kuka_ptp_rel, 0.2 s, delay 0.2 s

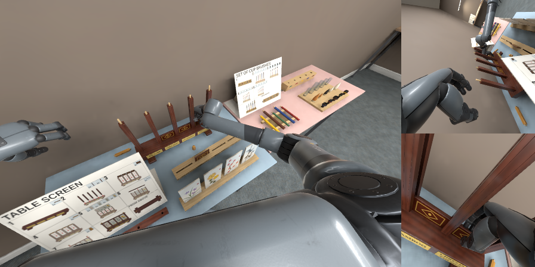R joints 35 37 -55 86 25 -48 44, 648 -113 101, 4 3 -100, 96 27 5, 20, tips 17 29 124, 25 65 125, 6 65 125, -13 41 64. L joints -49 61 50 128 -70 49 107, 398 353 399, 56 10 -82, -49 84 -23, 44, tips 16 -16 123, 26 -77 125, 6 -77 125, -13 -41 67. Torso joints 758. Base. Head -12 55. Camera 121 -15 722, 56 -12 -82, -21 -98 0

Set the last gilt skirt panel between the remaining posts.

R: PTP_REL {A1 -0.28, A2 2.25, A3 1.23, A4 4.63, A5 0.99, A6 -2.87, A7 0.18}
R: GRIP(20.0)
R: SET_ring({ring_x 0.2, ring_y -0.6, ring_z 1.1})
L: PTP_REL {A1 2.53, A2 4.13, A3 -2.82, A4 0.84, A5 -2.12, A6 -1.97, A7 -2.16}
L: GRIP(33.7)
L: SET_thumb({thumb_x -0.3, thumb_y 1.5, thumb_z 0.5})
L: SET_index({index_x -0.1, index_y 1.1, index_z 0.4})
L: SET_middle({middle_x 0.0, middle_y 0.8, middle_z 0.4})
L: SET_ring({ring_x 0.0, ring_y 1.0, ring_z 1.0})
